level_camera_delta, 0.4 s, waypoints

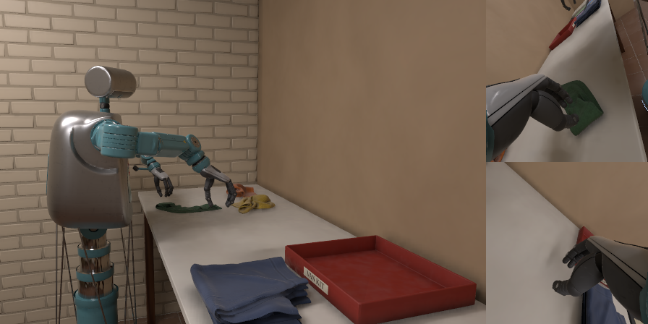R -80 336 1370, 0 100 0, 99 0 17, 42, tips 16 19 124, 21 75 125, 4 75 125. L -397 452 2012, 11 99 -8, -82 14 56, 26, tips 16 -28 124, 21 -68 125, 4 -70 125. Base. Camera 520, 0 14 99, 100 -1 0

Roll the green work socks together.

R500500500500500500501t500500500i500500499m500500500 L493543506500500500506t500505500i500498500m500500500 B500500500
